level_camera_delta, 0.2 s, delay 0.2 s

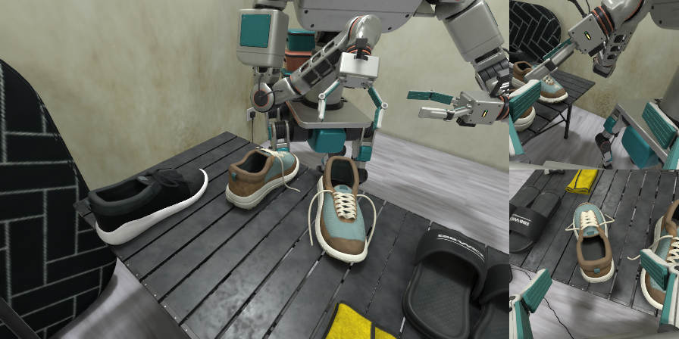R 253 261 578, -16 71 -69, -98 -5 18, 129. L 454 230 661, -95 7 30, 30 2 95, 144. Camera 952, 2 59 81, 100 -4 0

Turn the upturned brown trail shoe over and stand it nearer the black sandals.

done
